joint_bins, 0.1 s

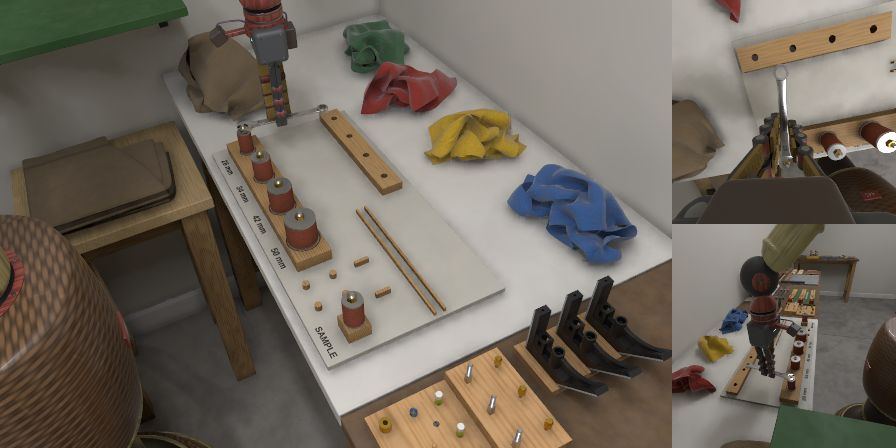R joints -22 20 31 85 0 44 32, 582 229 99, 0 0 -100, -18 -98 0, 13. Torso joints 249. Base. Camera 310 -681 705, 27 67 -69, 90 -43 -7

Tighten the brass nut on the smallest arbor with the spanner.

129 127 129 129 128 127 139 0 128 128 128 128
